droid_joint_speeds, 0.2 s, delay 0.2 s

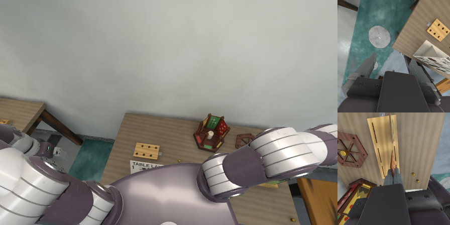R joints 89 32 60 71 0 16 16, 64 -549 196, 0 -1 -100, -97 26 0, 6. L joints 46 17 12 121 0 30 -46, 278 418 407, -1 0 -100, 0 -100 0, 94. Torso joints 950. Base. Camera 9 -16 1015, 55 -12 -83, -21 -98 0

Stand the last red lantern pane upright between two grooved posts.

[-0.51, -0.84, 0.03, 0.62, -0.04, 0.17, -0.33, 1.00, 0.00, -0.01, 0.00, 0.01, 0.00, 0.00, 0.01, 0.00, 0.000, 0.000, 0.000, 0.00]
